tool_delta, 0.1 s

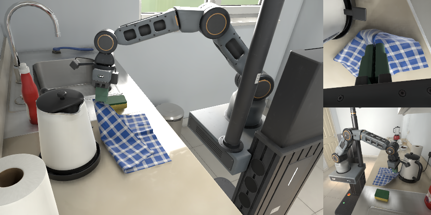R -175 422 705, -10 98 -18, -2 18 98, 2. Camera 557, 4 54 84, 100 -7 0

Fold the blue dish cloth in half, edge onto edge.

R525492504505504500498
